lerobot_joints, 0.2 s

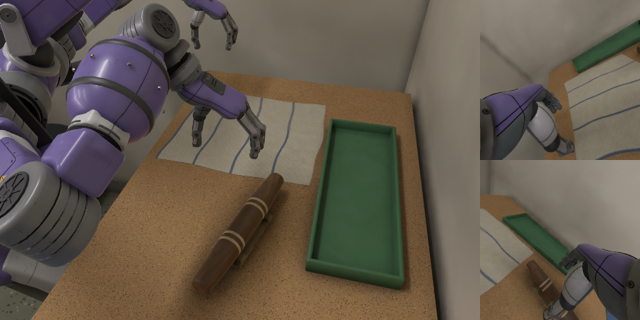R joints 146 63 -77 126 -100 101 -107, 471 -226 178, 0 0 -100, 97 -24 0, 86, tips 15 -3 125, 21 97 126, 4 99 125, -12 99 122. L joints 139 68 -73 123 84 -87 45, 485 229 163, 0 0 -100, -99 16 0, 66, tips 15 -6 124, 21 -87 126, 4 -87 125, -12 -88 122. Torso joints 283. Camera 421 -808 604, 10 78 -62, 99 -13 0
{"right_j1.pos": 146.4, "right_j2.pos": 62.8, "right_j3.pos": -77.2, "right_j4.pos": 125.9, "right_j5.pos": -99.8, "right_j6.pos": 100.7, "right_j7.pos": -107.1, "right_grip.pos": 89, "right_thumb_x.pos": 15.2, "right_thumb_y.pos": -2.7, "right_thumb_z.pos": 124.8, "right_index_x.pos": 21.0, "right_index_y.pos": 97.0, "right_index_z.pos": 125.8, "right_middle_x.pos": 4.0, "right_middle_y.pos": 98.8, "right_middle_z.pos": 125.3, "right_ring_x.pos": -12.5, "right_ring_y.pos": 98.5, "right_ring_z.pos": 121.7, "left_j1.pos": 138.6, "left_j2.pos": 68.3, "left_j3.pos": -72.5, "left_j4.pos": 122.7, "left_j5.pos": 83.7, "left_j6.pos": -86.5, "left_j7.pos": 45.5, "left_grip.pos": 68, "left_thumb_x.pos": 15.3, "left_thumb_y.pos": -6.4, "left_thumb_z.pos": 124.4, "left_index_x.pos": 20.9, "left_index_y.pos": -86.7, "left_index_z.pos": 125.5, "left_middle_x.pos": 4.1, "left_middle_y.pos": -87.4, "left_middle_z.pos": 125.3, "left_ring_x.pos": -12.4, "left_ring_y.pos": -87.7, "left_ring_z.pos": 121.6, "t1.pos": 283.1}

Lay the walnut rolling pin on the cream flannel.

{"right_j1.pos": 141.8, "right_j2.pos": 65.5, "right_j3.pos": -80.5, "right_j4.pos": 127.2, "right_j5.pos": -107.0, "right_j6.pos": 101.0, "right_j7.pos": -100.3, "right_grip.pos": 86, "right_thumb_x.pos": 15.2, "right_thumb_y.pos": 0.2, "right_thumb_z.pos": 124.5, "right_index_x.pos": 21.0, "right_index_y.pos": 96.1, "right_index_z.pos": 125.5, "right_middle_x.pos": 4.0, "right_middle_y.pos": 96.5, "right_middle_z.pos": 125.3, "right_ring_x.pos": -12.5, "right_ring_y.pos": 96.7, "right_ring_z.pos": 121.7, "left_j1.pos": 133.1, "left_j2.pos": 76.3, "left_j3.pos": -72.8, "left_j4.pos": 125.1, "left_j5.pos": 84.9, "left_j6.pos": -78.5, "left_j7.pos": 34.9, "left_grip.pos": 50, "left_thumb_x.pos": 15.3, "left_thumb_y.pos": -14.4, "left_thumb_z.pos": 124.4, "left_index_x.pos": 21.0, "left_index_y.pos": -79.4, "left_index_z.pos": 125.5, "left_middle_x.pos": 4.1, "left_middle_y.pos": -81.0, "left_middle_z.pos": 125.3, "left_ring_x.pos": -12.4, "left_ring_y.pos": -79.8, "left_ring_z.pos": 121.6, "t1.pos": 283.1}
